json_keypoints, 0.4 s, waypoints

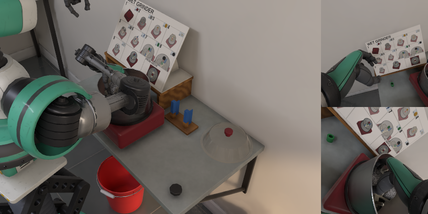R 494 61 171, -4 -18 -98, 98 -21 0, 59, tips 14 8 125, 24 83 125, 6 83 125, -10 43 56, -22 42 51. L 587 319 404, 15 -39 -91, -97 10 -21, 40, tips 15 -19 124, 24 -74 125, 7 -74 125, -10 -40 66, -22 -39 59. Base. Camera -285 -747 1050, 60 45 -67, 60 -80 0
{"right": {"points": [498.8, 83.6, 289.2, 455.7, 70.0, 171.2, 533.2, 52.9, 171.5], "thumb": [14.4, 8.3, 124.8], "index": [23.7, 82.7, 125.4], "middle": [6.0, 82.6, 125.1], "ring": [-10.3, 43.1, 56.0], "little": [-21.9, 42.1, 51.1]}, "left": {"points": [568.1, 365.8, 512.9, 557.2, 322.3, 397.6, 615.9, 316.3, 410.0], "thumb": [15.0, -18.9, 124.5], "index": [23.8, -74.4, 125.5], "middle": [6.5, -74.0, 125.4], "ring": [-9.6, -40.2, 65.6], "little": [-21.7, -39.4, 59.3]}, "base": [0.0, 0.0, 0.000]}

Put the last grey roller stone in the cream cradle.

{"right": {"points": [498.7, 83.0, 287.4, 454.9, 69.5, 169.6, 533.0, 52.3, 169.6], "thumb": [14.3, 7.1, 124.8], "index": [23.4, 83.9, 125.2], "middle": [6.1, 83.6, 125.2], "ring": [-10.7, 42.7, 55.5], "little": [-21.2, 41.2, 51.9]}, "left": {"points": [567.9, 365.6, 513.0, 557.2, 322.1, 397.8, 615.4, 316.2, 410.1], "thumb": [14.9, -18.9, 124.5], "index": [23.8, -75.0, 125.5], "middle": [6.5, -73.9, 125.4], "ring": [-9.6, -40.2, 65.8], "little": [-21.6, -39.4, 59.3]}, "base": [0.0, -0.1, 0.000]}
